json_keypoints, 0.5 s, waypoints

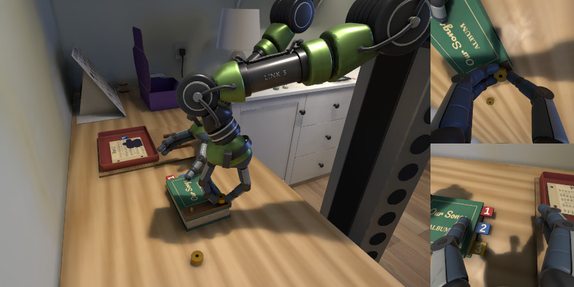R 548 41 52, 75 36 -56, 48 -87 9, 120, tips 0 -69 146, 12 68 147, -12 68 147. L 451 209 59, 8 -3 -100, -95 31 -8, 12, tips 0 15 144, 12 -14 146, -12 -15 146. Base. Camera 543 636 423, -15 -87 -47, -99 16 2
{"right": {"points": [458.8, -1.7, 119.2, 514.8, 102.2, 46.1, 582.1, -19.7, 58.1], "thumb": [0.0, -69.2, 145.5], "index": [11.5, 67.6, 146.6], "middle": [-11.5, 67.6, 146.6]}, "left": {"points": [441.9, 212.6, 178.8, 436.2, 213.9, 57.8, 466.4, 203.9, 60.5], "thumb": [0.0, 14.8, 144.3], "index": [11.5, -13.7, 145.9], "middle": [-11.5, -14.7, 145.6]}, "base": [0.0, 0.0, 0.000]}

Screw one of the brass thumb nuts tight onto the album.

{"right": {"points": [455.8, 0.4, 110.8, 516.4, 93.7, 33.9, 576.1, -14.3, 50.9], "thumb": [0.0, -65.0, 146.6], "index": [11.5, 67.7, 146.5], "middle": [-11.5, 67.7, 146.5]}, "left": {"points": [455.5, 220.1, 178.2, 455.0, 221.1, 57.7, 455.3, 201.2, 59.2], "thumb": [0.0, 0.8, 139.3], "index": [11.5, -2.6, 141.9], "middle": [-11.5, -4.7, 141.6]}, "base": [0.1, 0.0, 0.000]}
